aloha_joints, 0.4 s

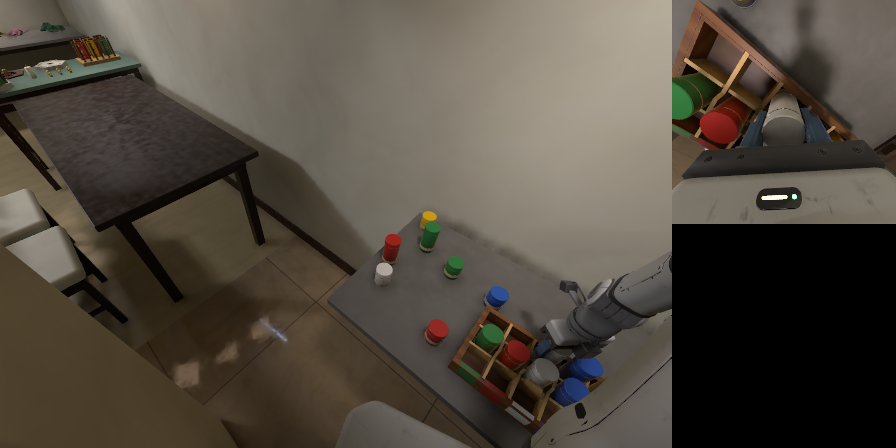R joints 23 32 124 1 24 -50, 454 -164 81, 0 0 -100, 45 -89 0, 48. Torso joints 539. Base. Camera -3 185 773, 64 30 -71, 42 -91 0
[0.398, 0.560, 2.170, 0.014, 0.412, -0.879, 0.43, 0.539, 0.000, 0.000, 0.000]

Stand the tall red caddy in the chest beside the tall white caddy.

[0.398, 0.562, 2.170, 0.015, 0.410, -0.880, 0.58, 0.539, 0.000, 0.000, 0.000]
